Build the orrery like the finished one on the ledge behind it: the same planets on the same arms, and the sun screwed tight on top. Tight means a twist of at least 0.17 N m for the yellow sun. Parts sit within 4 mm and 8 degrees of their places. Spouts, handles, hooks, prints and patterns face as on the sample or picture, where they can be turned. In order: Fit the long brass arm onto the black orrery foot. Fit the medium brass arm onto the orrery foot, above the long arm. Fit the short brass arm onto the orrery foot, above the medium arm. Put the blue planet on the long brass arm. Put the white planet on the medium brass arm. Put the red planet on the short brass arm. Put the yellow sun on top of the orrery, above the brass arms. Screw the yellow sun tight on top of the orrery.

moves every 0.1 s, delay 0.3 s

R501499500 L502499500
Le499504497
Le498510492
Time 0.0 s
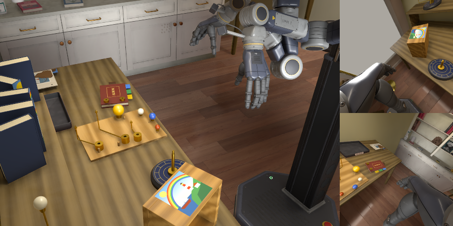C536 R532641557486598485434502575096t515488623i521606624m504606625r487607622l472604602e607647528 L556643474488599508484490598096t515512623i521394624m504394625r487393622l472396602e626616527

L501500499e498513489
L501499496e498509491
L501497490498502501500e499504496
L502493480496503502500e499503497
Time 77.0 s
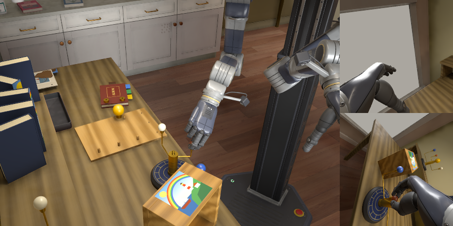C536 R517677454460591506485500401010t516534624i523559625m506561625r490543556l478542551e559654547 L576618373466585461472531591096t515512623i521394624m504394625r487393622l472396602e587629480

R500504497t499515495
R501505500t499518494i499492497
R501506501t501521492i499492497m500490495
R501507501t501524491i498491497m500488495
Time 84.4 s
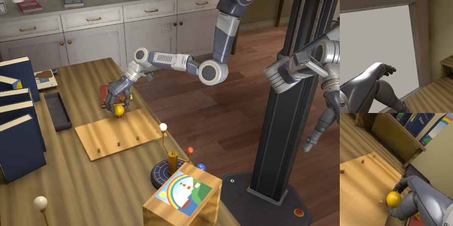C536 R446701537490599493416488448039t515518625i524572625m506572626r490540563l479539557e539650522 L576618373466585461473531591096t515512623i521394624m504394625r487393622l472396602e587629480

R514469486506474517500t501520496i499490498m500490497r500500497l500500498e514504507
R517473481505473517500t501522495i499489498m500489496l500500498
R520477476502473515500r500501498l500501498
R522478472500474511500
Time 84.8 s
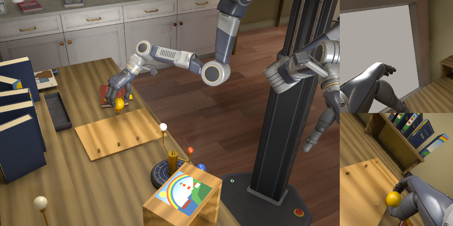C536 R447691535479598496428482433039t516518624i524572625m506572626r490540560l479540554e543651524 L576618373466585461473531591096t515512623i521394624m504394625r487393622l472396602e587629480

R525477465500476506500l500501499
R529476458500477502500r499501499l500501499
R532478455499477500500
R533480454499477499500
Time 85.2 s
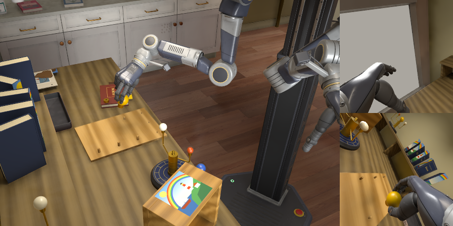C536 R456679523460591487469473409038t515518624i524571625m507571625r491541557l479540552e551653529 L576618373466585460472531591096t515512623i521394624m504394625r487393622l472396602e587629480

R532482453500478499500m499490497r500502499
R532483453500478500500
R532484453499477500500
R533485452499477499500
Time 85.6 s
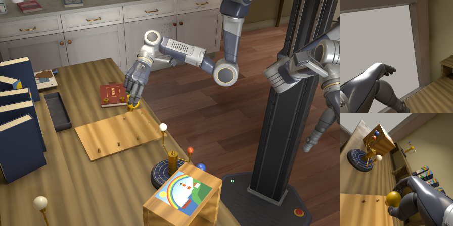C536 R468671505466591475499473404038t515518624i524571625m507571625r490541557l478541551e552653529 L576618373466585461472531591096t515512623i521394624m504394625r487393622l472396602e587629480

R533487452500477499500e494496483
R532490452500477500500e493495480
R530494455501478499500
R527497459504478497500
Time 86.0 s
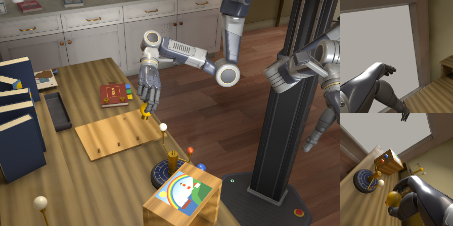C536 R482664483477591465531473409038t516518624i524571625m506571625r490543556l478541551e552653527 L576618373466585461472531591096t515512623i521394624m504394625r487393622l472396602e587629480

R522502465510476494500
R517507471515475493500
R512512477517475495500e467481477
R509516483517476497500e464484490
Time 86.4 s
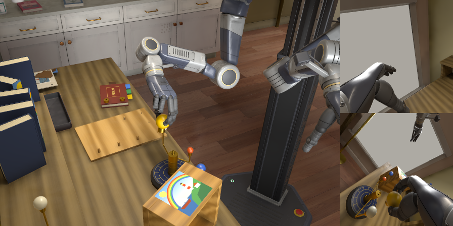C536 R496662461494593464563475426038t515518624i524571625m506571625r490543556l478541551e545648514 L576618373466585461472531591096t515512623i521394624m504394625r487393622l472396602e587629480

R505517492512483498500e473488496
R502514498507491499500
R502507500503496500500
R502501501
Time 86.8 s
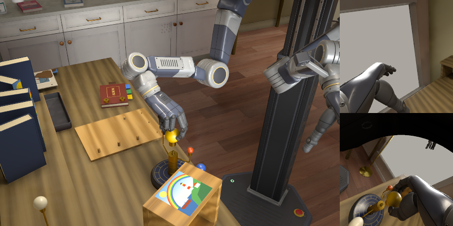C536 R501669453510599490585486449038t515518624i524571625m506572625r490543556l478541551e531641508 L576618373466585461472531591096t515512623i521394624m504394625r487393622l472396602e587629480

hold
hold
hold
hold
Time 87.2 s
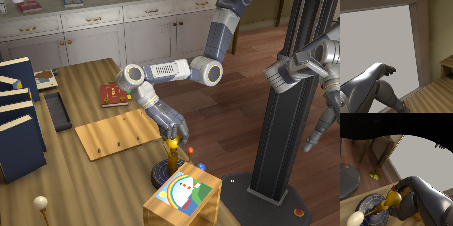C536 R502672453511599495587487453038t515518624i524571625m506572625r490543556l478541551e530640508 L576618373466585461473531591096t515512623i521394624m504394625r487393622l472396602e587629481

hold
R501501501
R501503501
R501504501
R501503501
R501504501
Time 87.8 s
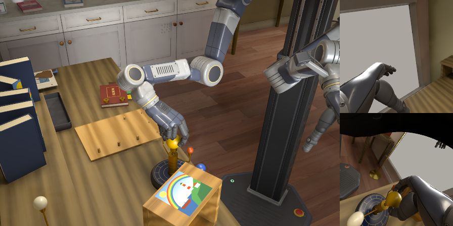C536 R502673453511599494587487453038t515518624i524571625m506572625r490543556l478541551e531641508 L576618373466585461472531591096t515512623i521394624m504394625r487393622l472396602e587629481

R501504500
R501504500
R501503500
Rt500521495m501490497l500501500
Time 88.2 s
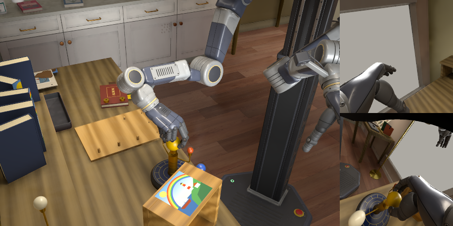C536 R502675453511599494587487453038t515518624i524571625m506571625r490543556l478541551e531641508 L576618373466585461472531591096t515512623i521394624m504394625r487393622l472396602e587629480

hold
hold
R501499500
hold
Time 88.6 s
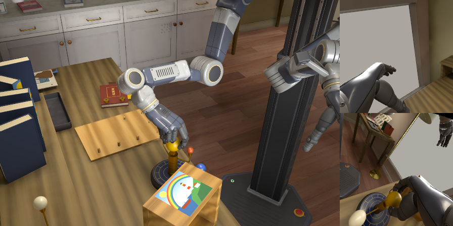C536 R502675453511599494587487453038t516518624i524571626m507572625r490543556l478542551e531641508 L576618373466585461473531591096t515512623i521394624m504394625r487393622l472396602e587629480

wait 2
R501499501
hold
R501499500
hold
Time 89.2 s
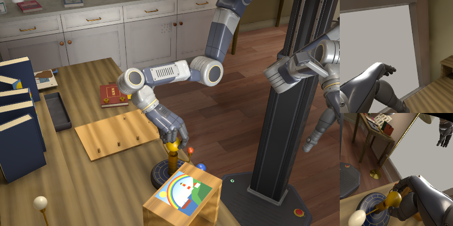C536 R502675453511599494587487453039t516518624i524571626m507572626r490543556l478542551e531641508 L576618373466585461472531591096t515512623i521394624m504394625r487393622l472396602e587629480

R501499501
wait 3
R501500501500514500500
R501501500500530500500
R502501500499544500500
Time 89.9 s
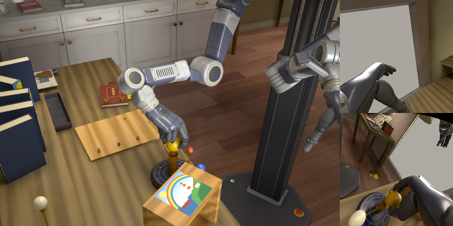C536 R502675453511599494587488453038t515518624i524571626m507572626r490543556l478542551e531641508 L576618373466585461472531591096t515512623i521394624m504394625r487393622l472396602e587629480

R502501501500554500500t502520496
R502502501500558500500
R502502501500557500500
R502501501500551500500m499491498
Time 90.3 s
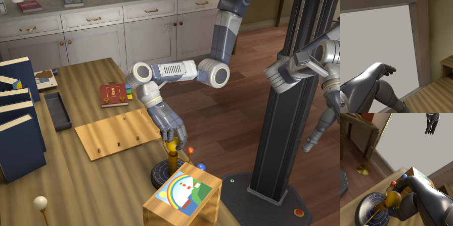C536 R502675453508599490562487423039t515518624i524571625m507572625r490543556l478542551e540647515 L576618373466585461473531591096t515512623i521394624m504394625r487393622l472396602e587629480

R502501501500545500500
R502501501500542501500
R502502500500541501500
R502501500500541500500
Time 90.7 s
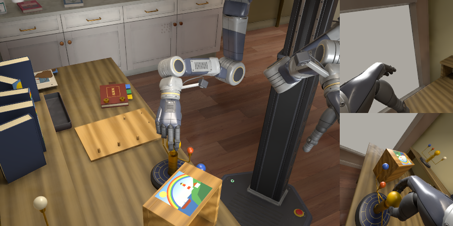C536 R502675453499599488486488402039t515518624i524571625m507572626r490543556l478542551e557654533 L576618373466585461472531591096t515512623i521394624m504394625r487393622l472396602e587629480

R502501500500543500500
R501501500500547500500
R501501500500549501500t502514498i498492498m500493498
R501501500501544501500t501504500i499498500m500498500
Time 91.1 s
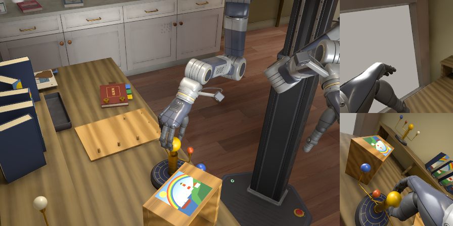C536 R502675453492599491431488429039t515518624i524571626m507572626r490543556l478542551e559654541 L576618373466585461472531591096t515512623i521394624m504394625r487393622l472396602e587629480

R501501500501531500500t500499500i500501500m500501500
R501501501501504500500t500498500i501502500m500503500
R501501501500477500500t500497500i500503500m500504500
R501500502500459500500t500496500i500505500m500505500
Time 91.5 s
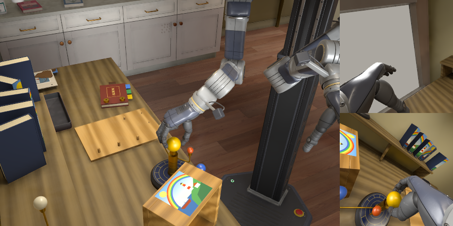C536 R501675453487599498401487488040t515517624i524572626m507572626r490543556l478542551e558653528 L576618373466585461472531591096t515512623i521394624m504394625r487393622l472396602e587629480

R501499502500452500500t500497500i500506500m500506500r500499502l500500503
R500499502500453500500t501500500i500504500m500503500r500498506l501498505
R500499501500456500500m500501499r500499504l501497506
R500498500499458500500r500498506l500499503
